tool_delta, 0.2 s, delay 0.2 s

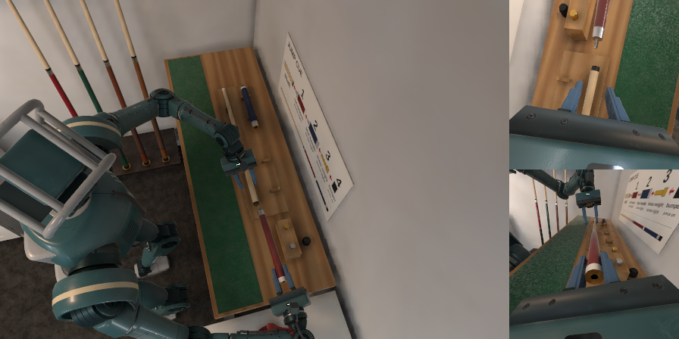R 138 1108 233, -27 12 96, 90 -34 29, 25. L 36 1110 533, 34 86 -37, -93 26 -25, 42. Base. Camera 1217, 5 88 47, 100 -5 0

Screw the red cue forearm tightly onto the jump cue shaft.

R500500501500500500475 L495500534498501500500 B500500500
